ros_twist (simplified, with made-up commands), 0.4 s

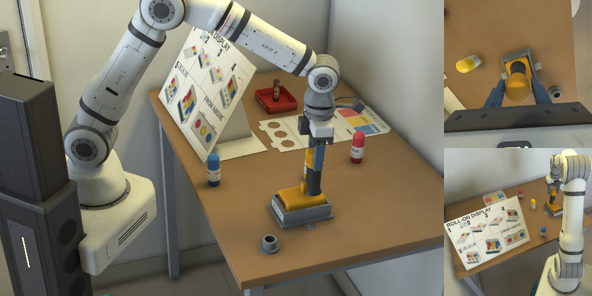R 259 -503 151, 0 1 -100, -84 -55 0, 48. Base. Camera -998 -931 1024, 74 40 -54, 47 -88 -1

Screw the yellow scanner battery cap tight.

twist: {linear: {x: 0.000, y: -0.001, z: 0.001}, angular: {x: 0.00, y: 0.00, z: 1.49}}
gripper: {position: 0.048}
cmd_vel: {linear: {x: 0.000, y: 0.000}, angular: {z: 0.000}}
